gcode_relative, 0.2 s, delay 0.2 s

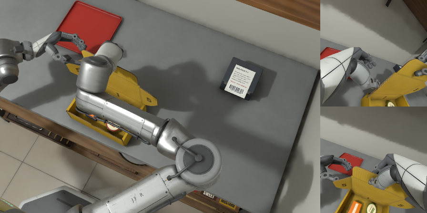R 615 -73 256, 3 31 -95, 100 -7 0, 0, tips 17 42 134, 25 54 136, 7 55 134, -12 55 131. L 641 48 181, 7 -91 -41, -100 -7 0, 47, tips 14 -21 134, 25 -84 136, 6 -84 135, -11 -84 131. Base. Camera 202 -469 1253, 33 16 -93, 42 -91 -1

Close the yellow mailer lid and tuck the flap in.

T1 G91 G1 X0.0 Y0.0 Z0.0 A0.0 B0.0 C0.0 S0.3
T2 G91 G1 X-4.2 Y-26.6 Z0.2 A0.0 B0.2 C-1.0 S51.7
T2 M100 (thumb) -0.1 2.6 -0.8
